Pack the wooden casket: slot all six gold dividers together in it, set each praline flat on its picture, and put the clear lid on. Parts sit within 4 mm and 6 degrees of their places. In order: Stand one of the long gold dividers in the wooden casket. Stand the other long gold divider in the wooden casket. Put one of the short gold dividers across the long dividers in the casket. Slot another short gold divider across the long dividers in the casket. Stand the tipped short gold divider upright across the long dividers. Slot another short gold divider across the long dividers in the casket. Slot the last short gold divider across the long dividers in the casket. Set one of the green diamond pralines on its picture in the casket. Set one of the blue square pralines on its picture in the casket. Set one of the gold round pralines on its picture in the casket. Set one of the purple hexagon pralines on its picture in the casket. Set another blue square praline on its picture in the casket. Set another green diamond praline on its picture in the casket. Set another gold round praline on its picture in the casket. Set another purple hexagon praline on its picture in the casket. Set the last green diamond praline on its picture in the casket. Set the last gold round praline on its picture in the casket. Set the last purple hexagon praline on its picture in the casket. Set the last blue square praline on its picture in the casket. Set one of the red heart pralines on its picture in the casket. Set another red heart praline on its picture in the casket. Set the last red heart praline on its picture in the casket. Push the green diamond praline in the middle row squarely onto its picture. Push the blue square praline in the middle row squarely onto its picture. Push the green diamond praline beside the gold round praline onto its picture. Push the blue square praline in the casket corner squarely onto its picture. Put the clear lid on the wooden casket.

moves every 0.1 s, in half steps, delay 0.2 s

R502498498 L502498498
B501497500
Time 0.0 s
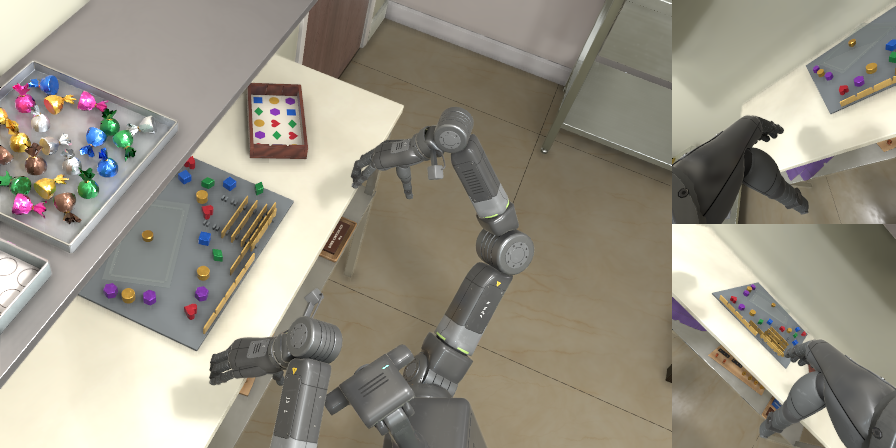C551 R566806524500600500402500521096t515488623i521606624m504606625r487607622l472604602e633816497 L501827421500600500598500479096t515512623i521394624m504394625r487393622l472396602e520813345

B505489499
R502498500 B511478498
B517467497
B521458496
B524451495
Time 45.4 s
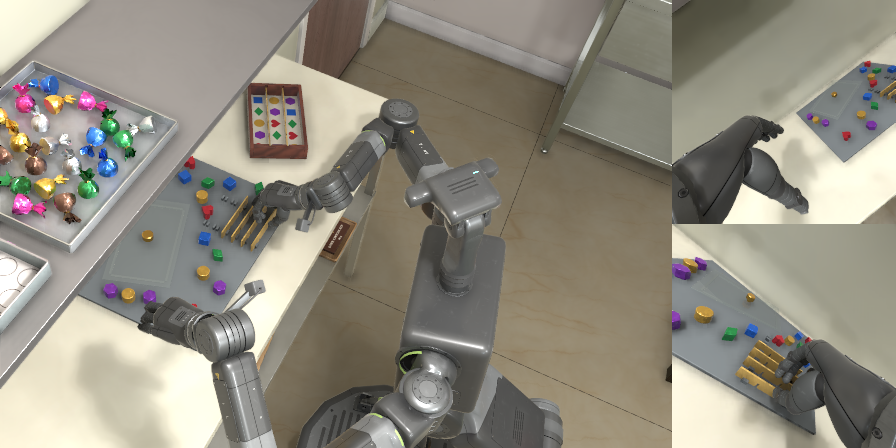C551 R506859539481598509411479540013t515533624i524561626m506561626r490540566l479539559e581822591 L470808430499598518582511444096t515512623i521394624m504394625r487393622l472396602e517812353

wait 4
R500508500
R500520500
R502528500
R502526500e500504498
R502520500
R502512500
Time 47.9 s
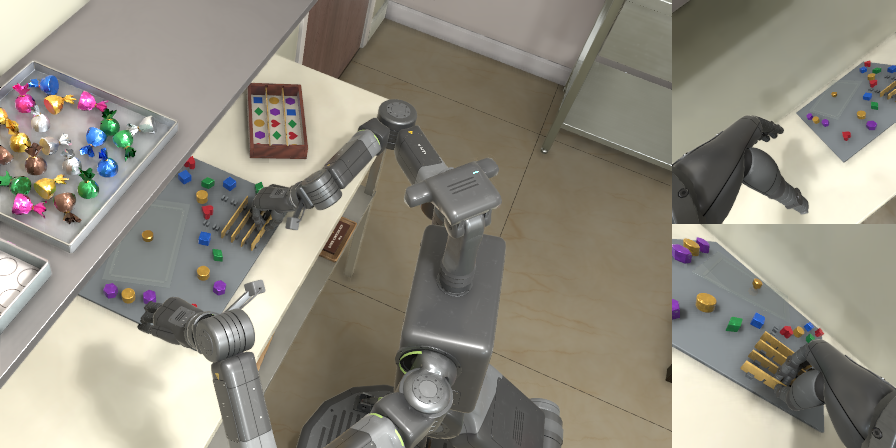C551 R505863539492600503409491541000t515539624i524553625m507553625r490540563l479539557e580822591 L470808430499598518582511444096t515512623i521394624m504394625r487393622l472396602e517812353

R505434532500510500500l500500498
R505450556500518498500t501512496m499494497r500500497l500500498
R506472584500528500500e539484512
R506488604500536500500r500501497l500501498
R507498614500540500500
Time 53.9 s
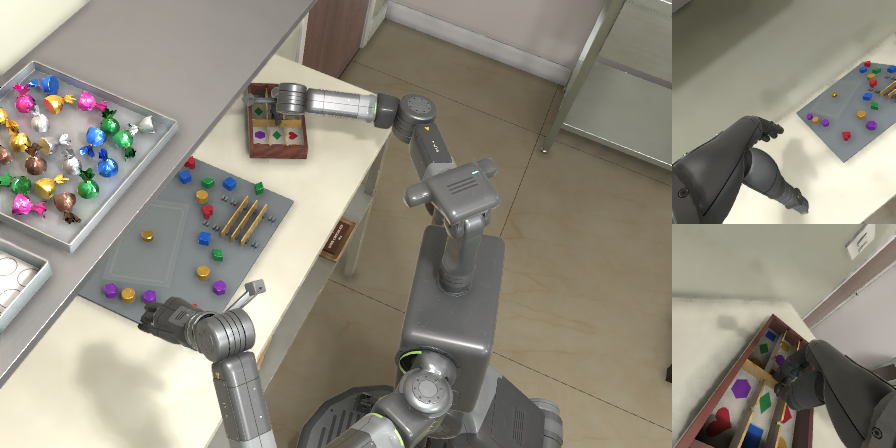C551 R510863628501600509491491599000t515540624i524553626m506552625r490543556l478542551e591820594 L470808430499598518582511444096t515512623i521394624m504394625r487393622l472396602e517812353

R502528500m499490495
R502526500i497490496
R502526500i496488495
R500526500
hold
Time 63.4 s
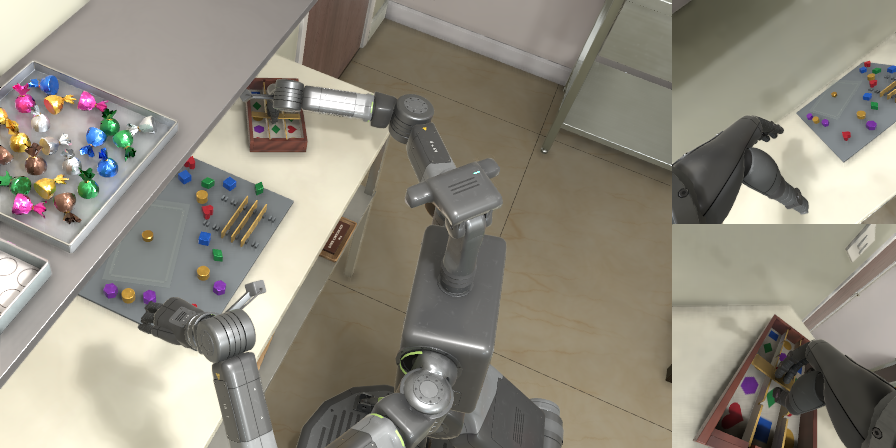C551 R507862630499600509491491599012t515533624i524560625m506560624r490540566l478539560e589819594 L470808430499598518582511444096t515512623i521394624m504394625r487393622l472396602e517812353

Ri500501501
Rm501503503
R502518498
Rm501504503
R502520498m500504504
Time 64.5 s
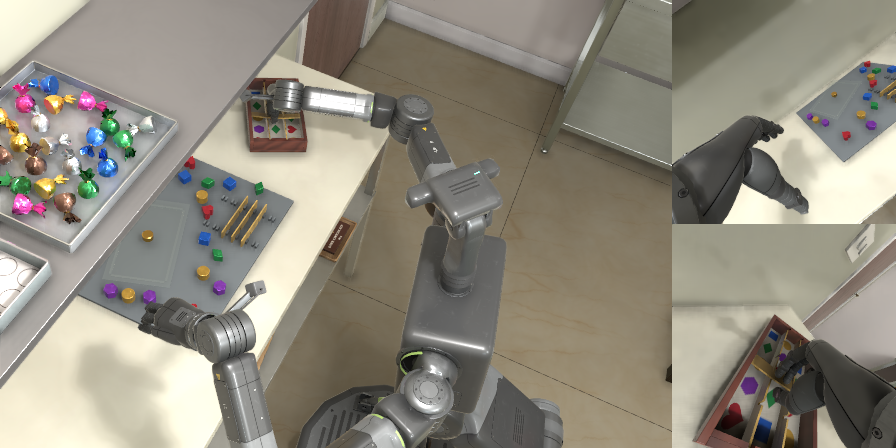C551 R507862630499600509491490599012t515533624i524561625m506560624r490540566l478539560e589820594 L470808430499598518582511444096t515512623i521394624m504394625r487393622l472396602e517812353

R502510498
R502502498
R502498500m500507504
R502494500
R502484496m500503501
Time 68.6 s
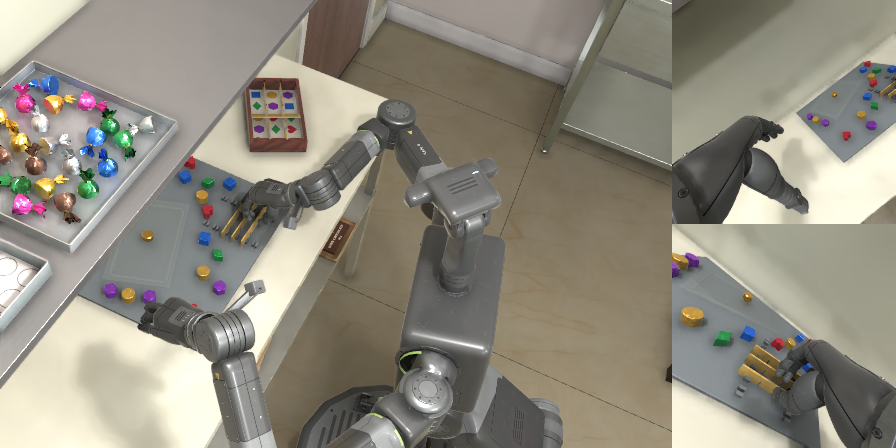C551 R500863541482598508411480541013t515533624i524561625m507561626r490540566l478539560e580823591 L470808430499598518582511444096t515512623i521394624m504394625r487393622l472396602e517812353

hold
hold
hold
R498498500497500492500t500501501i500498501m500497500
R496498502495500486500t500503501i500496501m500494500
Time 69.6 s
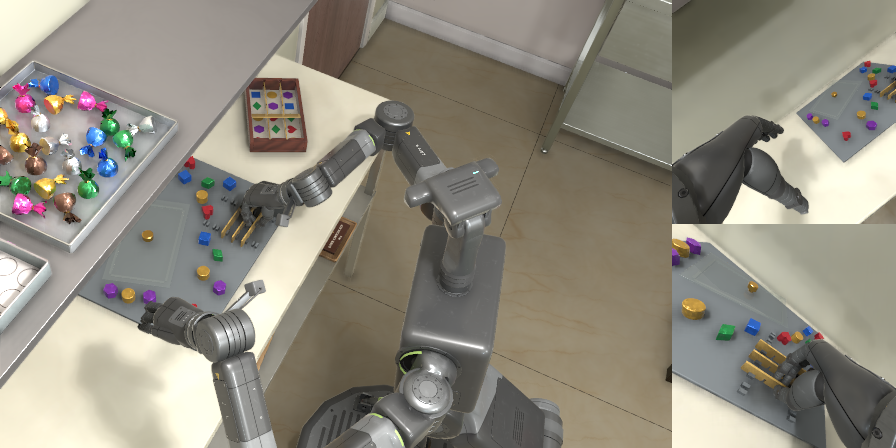C551 R499865542492600503409492541001t515538625i524554626m507553626r490540566l478539560e578823590 L470808430499598518582511444096t515512623i521394624m504394625r487393622l472396602e517812353

R502500500t501508497i499496498m499497498r500500499l501501499
R502490500t501513494i498495497m499495496r500500497l501501497
R502474500t502514495e500484502
R502450502i498494498m500494497r500500497e500474502
R503432508500502500500r500500497l501500498e500470502
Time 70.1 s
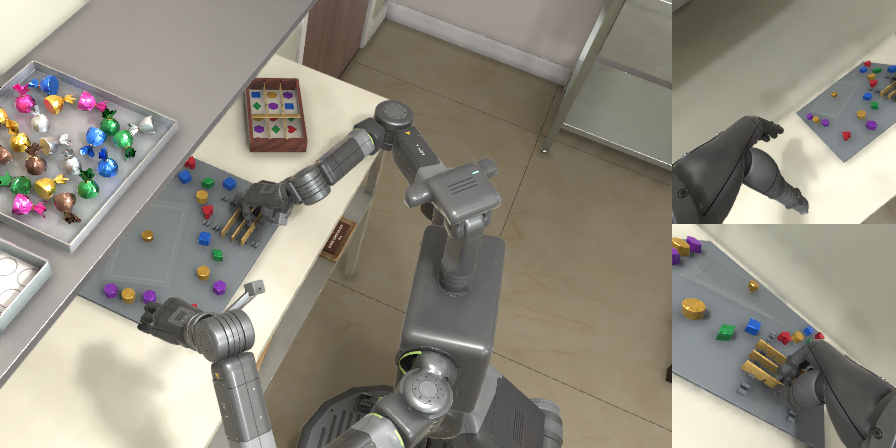C551 R499863542493600503409492541000t515539624i524553625m506553625r490540563l479540557e578822590 L470808430499598518582511444096t515512623i521394624m504394625r487393622l472396602e517812353

R506436524500508500500l501500498e508474503
R508450545500516500500r500500497l500500498
R511470571500526500500r500500497l500500498
R515488591500534500500
R516498603500538500500t501513496r500501497l500501498
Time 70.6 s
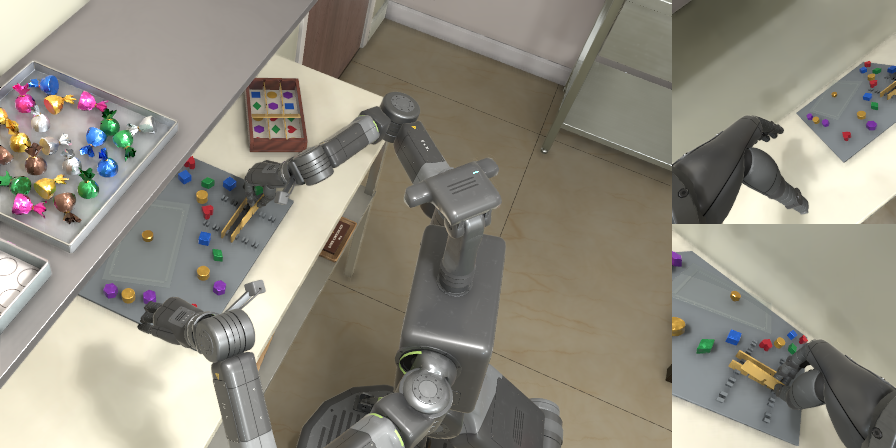C551 R500851550493600504414492550000t515539624i523553626m507553625r490540560l479540554e581816592 L470808430499598518582511444096t515512623i521394624m504394625r487393622l472396602e517812353

R516498607500540500500
R516498609500540500500
R516498609502540500500r499501499l500501499e535496509
R516500609502540500500e527494506
R516498609502540500500
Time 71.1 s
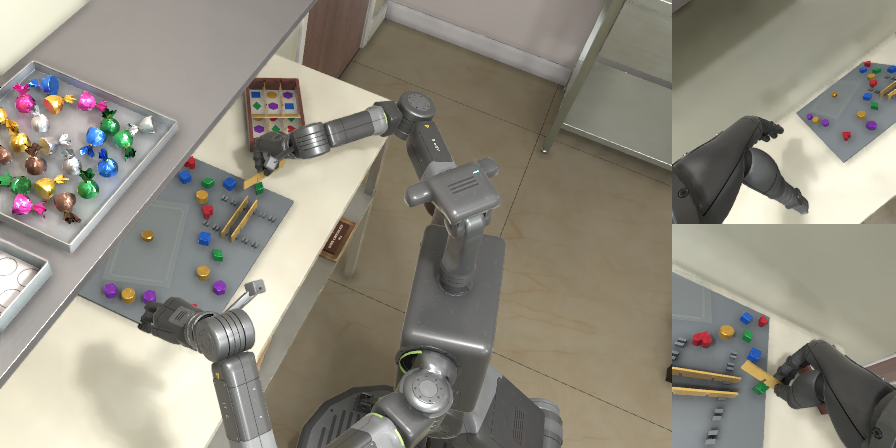C551 R504851577495600505435493576000t515539624i523553626m507553625r490541557l479541552e591816594 L470808430499598518582511444096t515512623i521394624m504394625r487393622l472396602e517812353

R516498611500542500500m499493497r500501499l500501499
R516498609500540500500
R514498609500540500500
R516500607502540500500
R515510597502536500500
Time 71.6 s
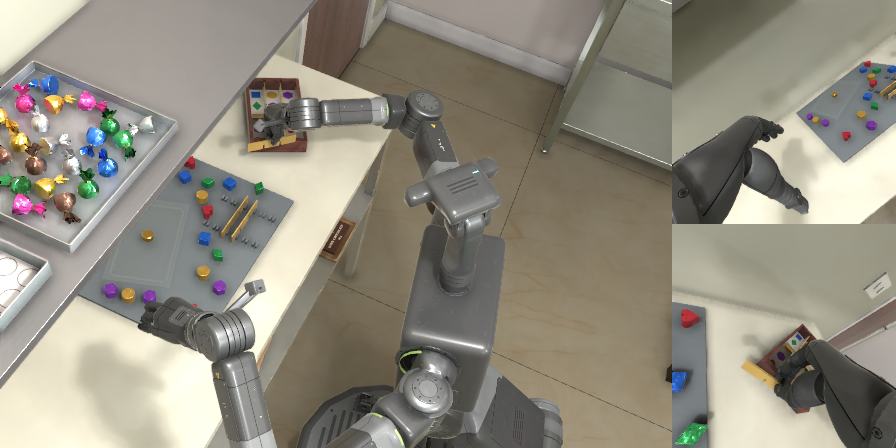C551 R507851604497600506464493593000t515539624i523553626m507553625r490543556l478542551e594817595 L470808430499598518582511444096t515512623i521394624m504394625r487393622l472396602e517812353

R512518581502530500500e492500499
R507520558502522500500
R505514534502514500500
R503508514
hold
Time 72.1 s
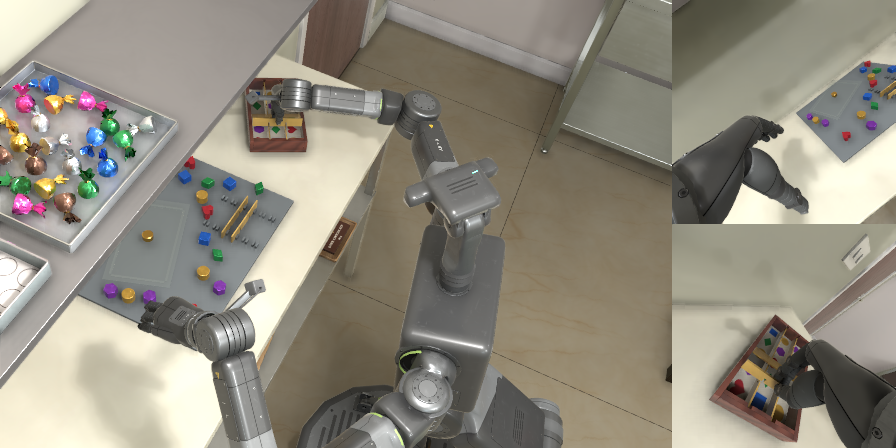C551 R510855622500600507487493599000t515539624i523553626m507553625r490543556l478542551e593817595 L470808430499598518582511444096t515512623i521394624m504394625r487393622l472396602e517812353

hold
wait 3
R502496496
hold
hold
hold
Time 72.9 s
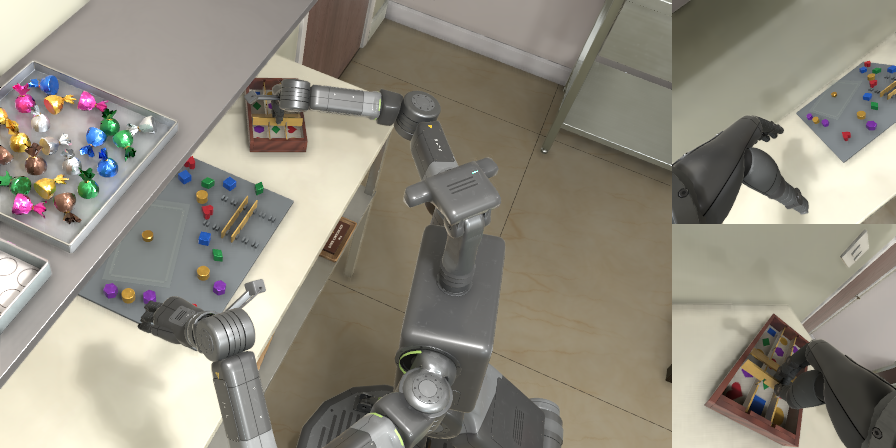C551 R510855622500600508488492599000t515539624i523553626m507553625r490543556l478542551e593817595 L470808430499598518582511444096t515512623i521394624m504394625r487393622l472396602e517812353

hold
Ri499495498m498493496r500501500
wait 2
R500496500502498496500
R500496500503498492500
R500498500505496491500
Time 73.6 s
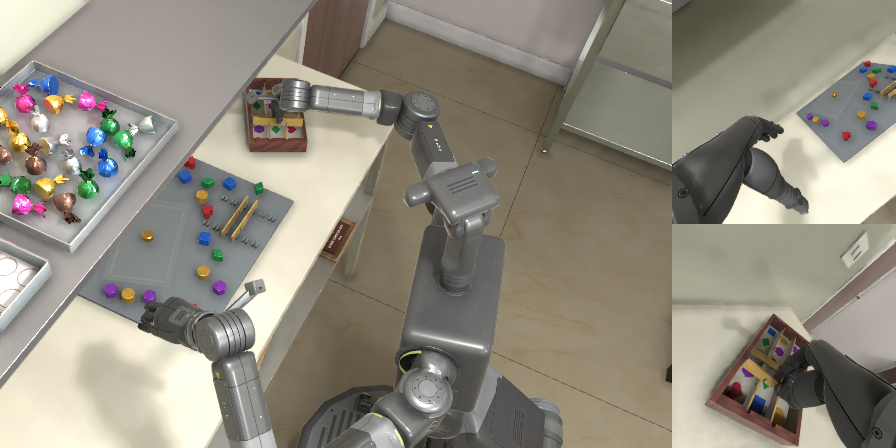C551 R510855623500600508487492599000t515539624i524553626m505552625r490543556l478542551e592817595 L470808430499598518582511444096t515512623i521394624m504394625r487393622l472396602e517812353

R502500498503498494500
R502502498
R502504500
R500506500
R498508498
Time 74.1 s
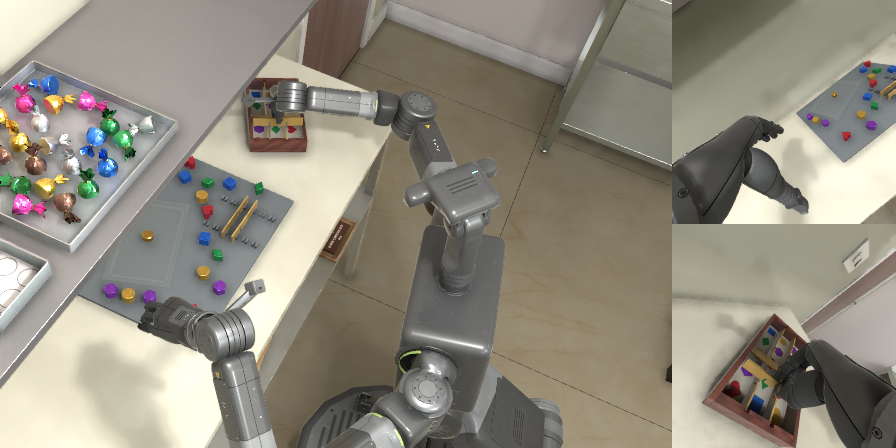C551 R510856623505599510485491598000t515539624i524553626m505552625r490543556l478542551e591817594 L470808430499598518582511444096t515512623i521394624m504394625r487393622l472396602e517812353

R502508498499500506500
R506508499499500512500
R508504499499500512500
hold
hold
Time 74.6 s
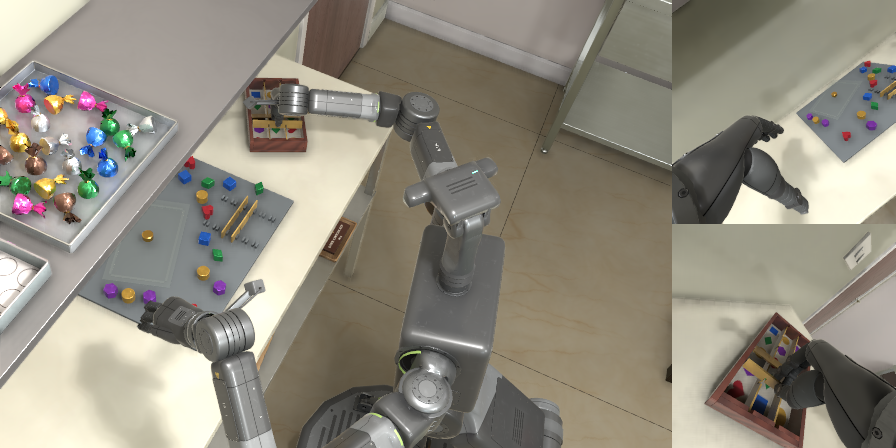C551 R510858623499600510486490599000t515539624i524553626m505552625r490543556l478542551e594818595 L470808430499598518582511444096t515512623i521394624m504394625r487393622l472396602e517812353

Rt500512496
hold
R502494500
R502490500
R502484498
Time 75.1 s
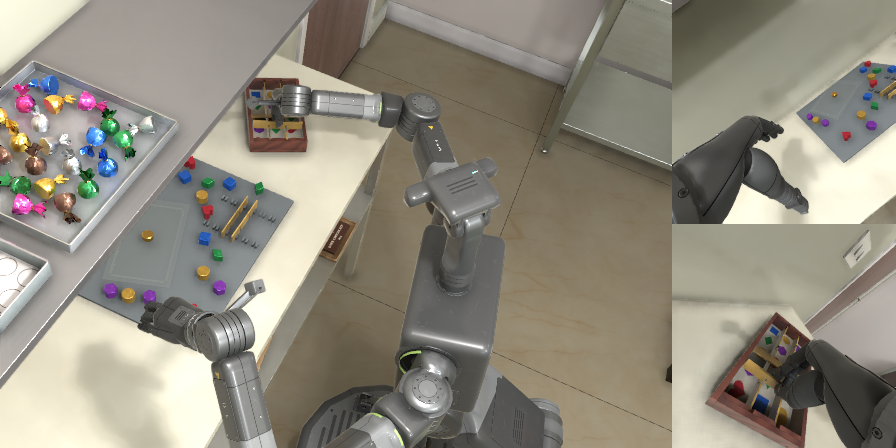C551 R510858623499600509486490599000t514539624i524553626m505552625r490543556l478542551e594818595 L470808430499598518582511444096t515512623i521394624m504394625r487393622l472396602e517812353

R502478498
R502476498
R502478498
R502486498
hold
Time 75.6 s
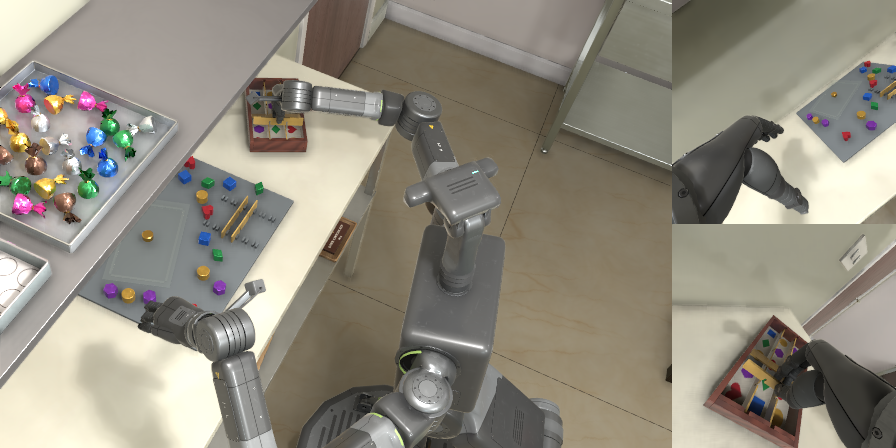C551 R510854623499600509486490599000t514539624i524553626m505552625r490543556l478542551e594817595 L470808430499598518582511444096t515512623i521394624m504394625r487393622l472396602e517812353

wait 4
R500500500500496496500
R498504500499492492500
R498506500499492492500
R500504498499496494500
R502504498
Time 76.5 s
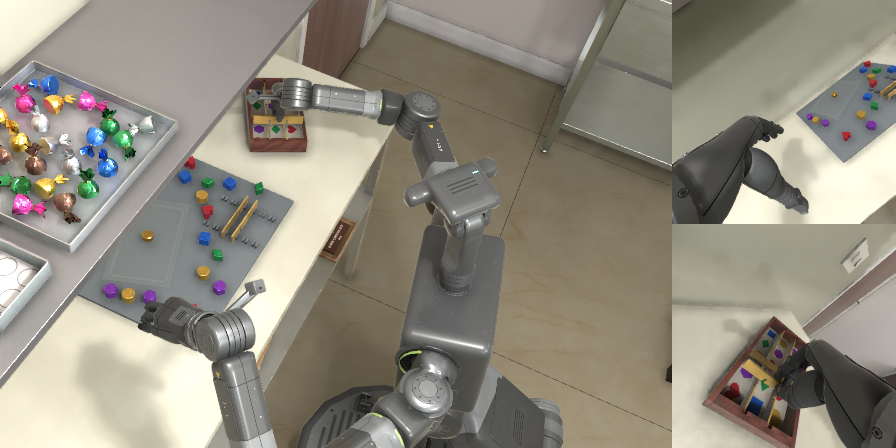C551 R510855623502600509482491598000t514539624i524553626m505552625r490543556l478542551e593817595 L470808430499598518582511444096t515512623i521394624m504394625r487393622l472396602e517812353

R502506498
R500508498
R500508498500500502500
R502508498501500508500
R506508499499500512500
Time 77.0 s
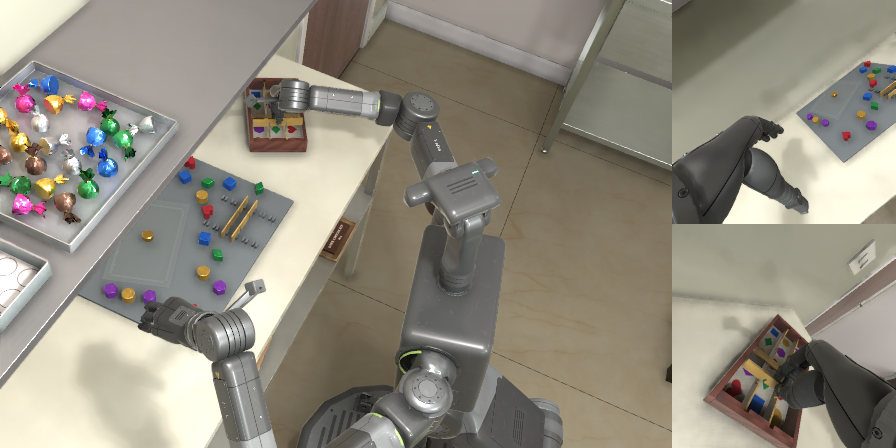C551 R510857623504600509481492598000t514539624i524553626m505552625r490543556l478542551e592818595 L470808430499598518582511444096t515512623i521394624m504394625r487393622l472396602e517812353

R506504499499500510500t500513495m501494497
hold
hold
hold
R502502498
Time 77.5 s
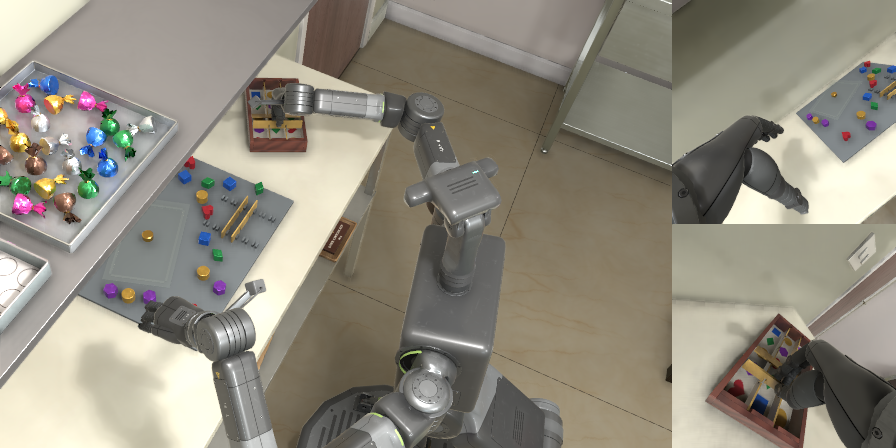C551 R510858623498600508482491598000t514540624i524553626m507553625r490543556l478542551e595819595 L470808430499598518582511444096t515512623i521394624m504394625r487393622l472396602e517812353

R502506498
R502510498
R502512500
R502514498
R502512500
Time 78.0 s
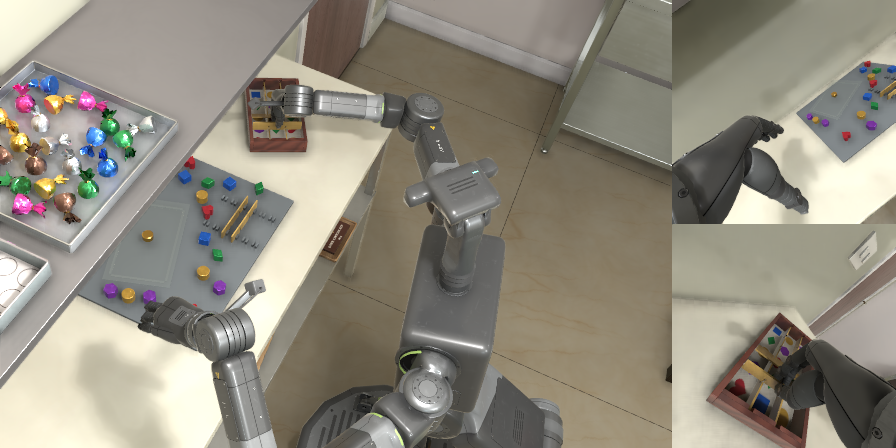C551 R510860623498600508482491598000t514540624i524553626m507553625r490543556l478542551e595819595 L470808430499598518582511444096t515512623i521394624m504394625r487393622l472396602e517812353

R502508498
hold
R502504500
R502504500
hold
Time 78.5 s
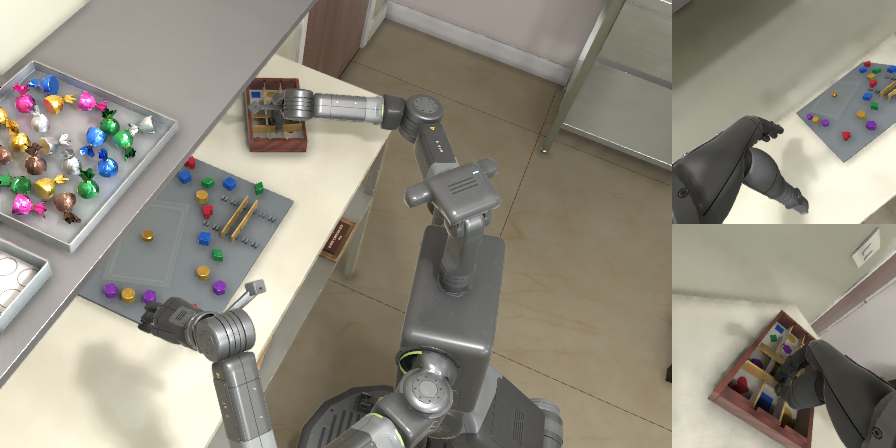C551 R510862623497600509482491598000t514540624i524553626m507553625r490543556l478542551e595820595 L470808430499598518582511444096t515512623i521394624m504394625r487393622l472396602e517812353

hold
R502508500t501515494i499493497m499492496
R502514500t502521491i498490496m498489494
R502520500t502522491
R502528500
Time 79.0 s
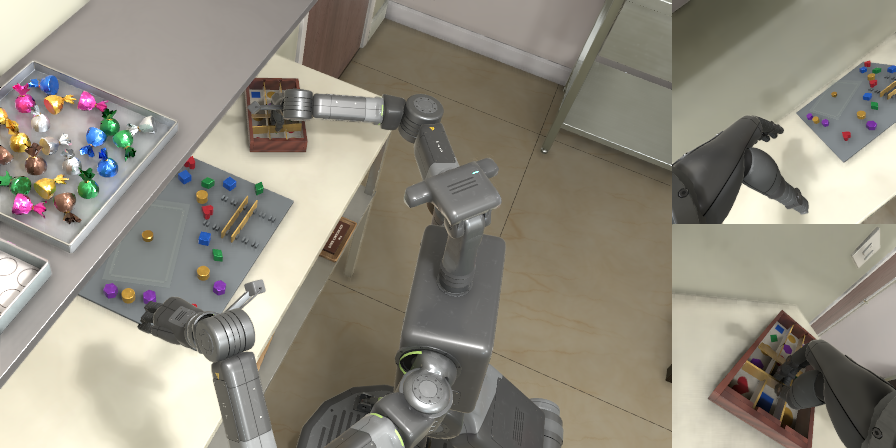C551 R510863623497600509482491598000t514540624i524553626m507552624r490543556l478542551e595820595 L470808430499598518582511444096t515512623i521394624m504394625r487393622l472396602e517812353

R504526500
R504526500t503522491i497489495m500491496
hold
hold
hold
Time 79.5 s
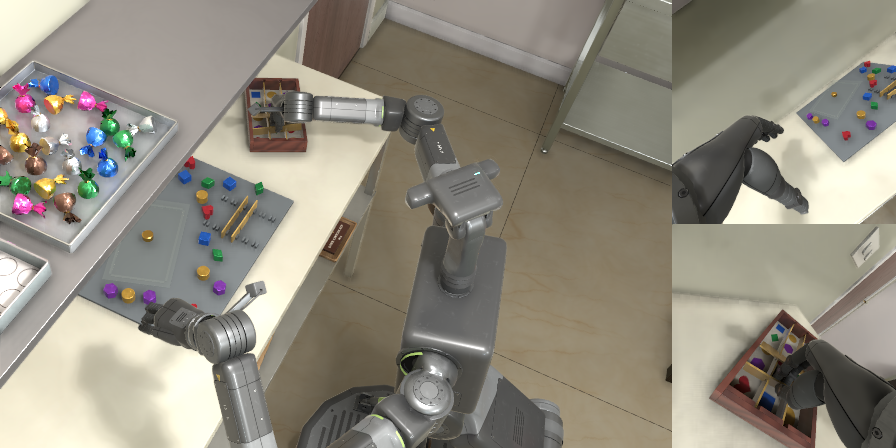C551 R510864623496599509482490598000t514540624i524552625m505552624r490543556l478542551e595820595 L470808430499598518582512444096t515512623i521394624m504394625r487393622l472396602e517813353

R504510502t502511496i498495498m500495498
R504496502t499500500i500500501m500499500e500490500
R502494502t500499500i500501500m500501500
R502494502t500498500i500501500m500501500
R504494498t500499499i501504500m500502499
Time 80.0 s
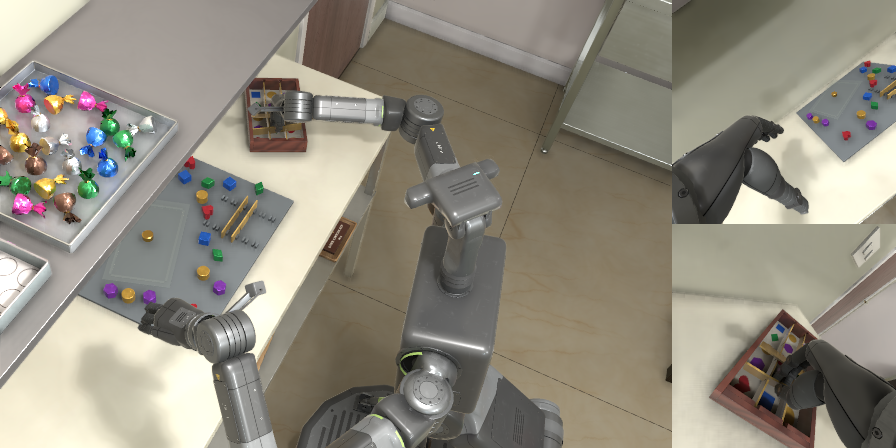C551 R510863623497600509482491598000t514538624i524553626m505553624r490543556l478542551e595819595 L470808430499598518582511444096t515512623i521394624m504394625r487393622l472396602e517812353

R504488498t500498500i500503500m500503500
R502482498t500495500i500506499m500506500r500498503l501498502
R502478498t500496500m500505501r500499503l500499503
R506472495500502500500t501497500i500504500m501504501r500498507l501498506
R509472491500506500500r500500504l500499503
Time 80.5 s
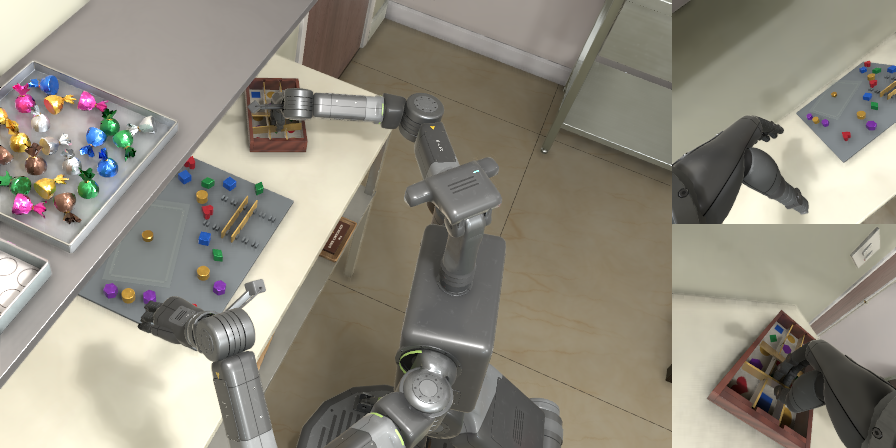C551 R510861623498600508482491598008t514534624i524558625m505558624r490542557l478541552e595818595 L470808430499598518582511444096t515512623i521394624m504394625r487393622l472396602e517812353

R517478484500508498500r500499503l501498504
R520490480500510498500r500500502l501499503
R517496486500508498500
R507498493r500500502l500500502
Rr500500502
